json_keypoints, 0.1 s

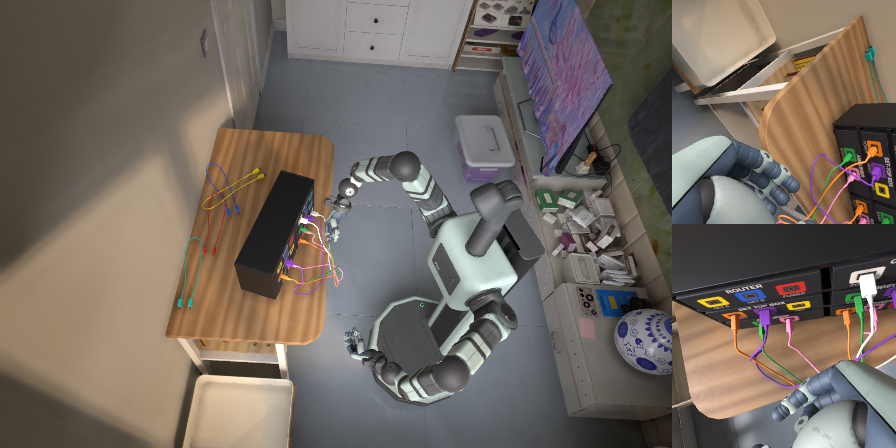R 435 -251 275, 24 86 -45, 31 -51 -80, 13, tips 13 21 104, 13 57 105, 5 36 62, -8 34 55. L 465 66 188, 3 -100 8, -50 6 86, 24, tips 12 -21 104, 18 -58 106, 3 -57 105, -10 -58 102. Base. Camera 757 526 1658, -22 -51 -83, -95 31 5
{"right": {"points": [405.8, -353.8, 329.0, 429.9, -242.2, 288.6, 440.3, -259.0, 262.0], "thumb": [12.7, 21.1, 104.2], "index": [12.8, 57.2, 105.1], "middle": [5.0, 36.4, 62.1], "ring": [-8.2, 33.9, 55.4]}, "left": {"points": [460.9, 185.9, 177.9, 454.0, 67.7, 206.9, 475.8, 65.2, 169.2], "thumb": [12.5, -21.4, 104.1], "index": [17.6, -57.9, 105.6], "middle": [3.5, -57.3, 105.1], "ring": [-10.4, -57.8, 102.2]}, "base": [0.0, 0.0, 0.000]}

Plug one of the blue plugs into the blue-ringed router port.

{"right": {"points": [408.3, -358.1, 326.3, 432.3, -246.2, 286.5, 442.7, -263.0, 259.6], "thumb": [12.5, 20.4, 104.1], "index": [12.6, 57.2, 105.0], "middle": [5.0, 36.3, 61.6], "ring": [-8.2, 34.1, 56.0]}, "left": {"points": [463.2, 182.2, 177.7, 456.3, 63.7, 206.0, 478.0, 61.5, 168.3], "thumb": [12.6, -21.1, 104.1], "index": [17.6, -57.8, 105.6], "middle": [3.5, -57.5, 105.1]}, "base": [16.8, -32.0, 0.021]}
